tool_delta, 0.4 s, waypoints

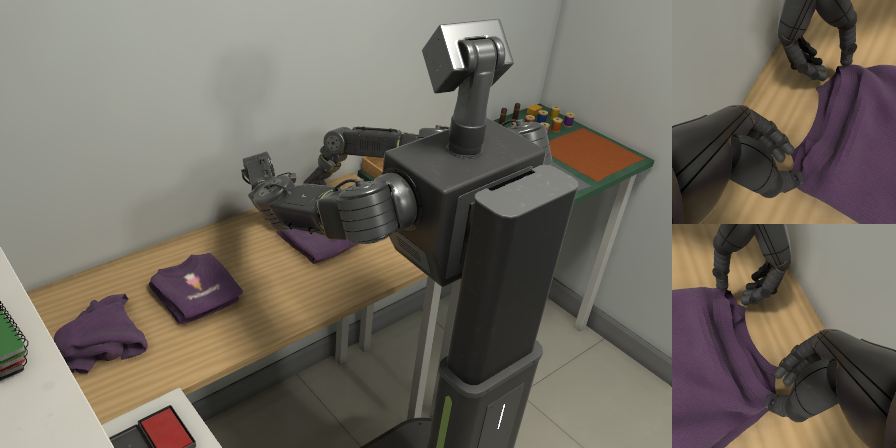R -10 1148 1654, 23 93 -30, -89 32 31, 19, tips 12 24 104, 18 55 105, 3 55 105, -11 56 102, -23 57 92. L -114 1149 1577, 22 92 -31, 3 -33 -94, 19, tips 12 -24 105, 18 -55 105, 3 -55 105, -10 -56 102, -23 -57 92. Base. Camera 1181, 2 59 81, 100 -3 0

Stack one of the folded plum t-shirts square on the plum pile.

R487482473473478481508t500496500i500505500m500505500r500505500l500505500 L490508471528478519508t500504500i500495500m500495500r500497500l500496500 B500500500
